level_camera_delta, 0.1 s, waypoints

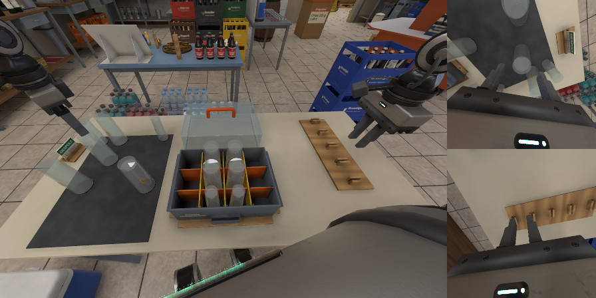R 359 289 274, 0 100 1, -4 -1 100, 22. L -419 284 322, 0 100 0, -79 0 61, 68. Base. Head -19 50. Camera 460, 0 77 64, 100 0 0

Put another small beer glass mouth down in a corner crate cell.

R499500500 L500510500500500500501 E501500
